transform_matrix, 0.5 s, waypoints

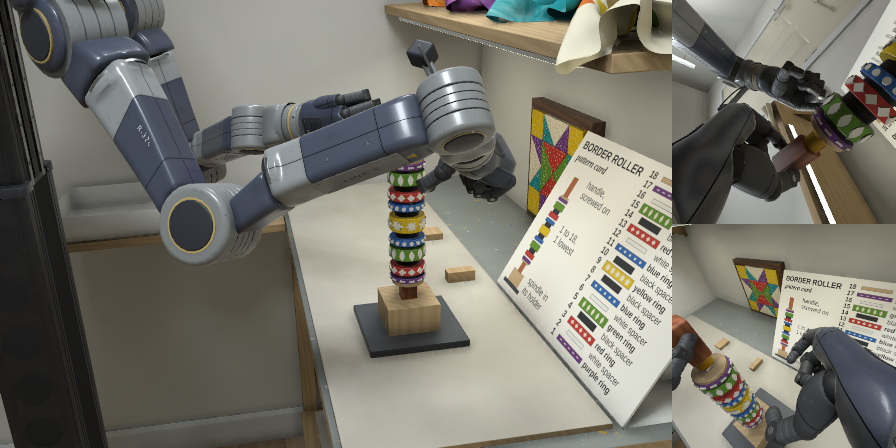R 538 -280 271, -24 67 -70, 94 34 0, 38, tips 15 10 114, 15 83 115, 6 43 74, -10 40 66, -22 39 59. L 493 -189 345, 98 1 20, -1 100 0, 11, tips 15 -28 124, 16 -62 126, 7 -45 63, -10 -43 56, -22 -42 51. Base. Camera 290 -1111 544, 10 93 -35, 99 -13 -5
right matrix: -0.240 0.940 -0.243 0.538 0.660 0.341 0.669 -0.280 0.712 0.000 -0.702 0.271; gripper: 0.038; thumb: 0.015 0.010 0.114; index: 0.015 0.083 0.115; middle: 0.006 0.043 0.074; ring: -0.010 0.040 0.066; little: -0.022 0.039 0.059
left matrix: 0.203 -0.011 0.979 0.493 0.002 1.000 0.010 -0.189 -0.979 0.000 0.203 0.345; gripper: 0.011; thumb: 0.015 -0.028 0.124; index: 0.016 -0.062 0.126; middle: 0.007 -0.045 0.063; ring: -0.010 -0.043 0.056; little: -0.022 -0.042 0.051
base: 0.000 0.000 0.000

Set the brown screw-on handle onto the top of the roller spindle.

right matrix: -0.238 0.941 -0.241 0.539 0.663 0.339 0.668 -0.280 0.710 -0.001 -0.704 0.271; gripper: 0.037; thumb: 0.015 0.011 0.114; little: -0.021 0.038 0.059
left matrix: 0.193 -0.011 0.981 0.493 0.005 1.000 0.010 -0.189 -0.981 0.003 0.193 0.343; gripper: 0.012; thumb: 0.015 -0.026 0.124; index: 0.016 -0.065 0.126; ring: -0.010 -0.041 0.057; little: -0.021 -0.041 0.051
